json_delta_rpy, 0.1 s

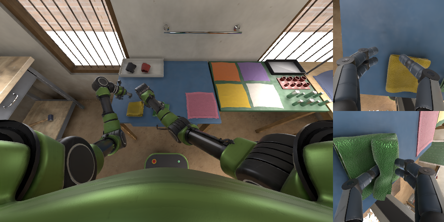R 513 45 799, -9 -70 -71, -9 -70 71, 26, tips 0 -23 146, 12 21 147, -12 20 147. L 590 325 840, 24 1 -97, 3 -100 0, 42, tips 0 31 146, 12 -29 147, -12 -29 147. Base. Head 0 63. Camera 97 2 1575, 45 0 -89, 0 -100 0

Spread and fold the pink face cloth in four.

{"right": {"position": {"x": -0.9, "y": -0.2, "z": 0.4}, "grip": 0.27, "thumb": {"thumb_x": 0.0, "thumb_y": -1.2, "thumb_z": -0.2}, "index": {"index_x": 0.0, "index_y": 2.3, "index_z": -0.3}, "middle": {"middle_x": 0.0, "middle_y": 2.4, "middle_z": -0.2}}}
